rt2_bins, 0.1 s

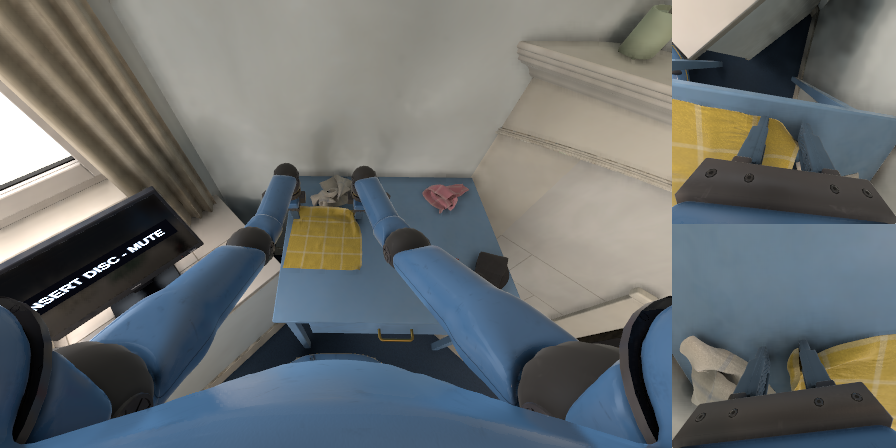R 691 -88 192, 16 0 -99, -99 0 -16, 42. L 691 156 192, 11 0 -99, 99 0 11, 42. Base. Head 0 56. Camera 100 0 979, 56 0 -83, 0 -100 0

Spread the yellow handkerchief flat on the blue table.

0 129 128 132 128 128 128 141 129 128 131 128 128 128 137 128 128 128 128 128
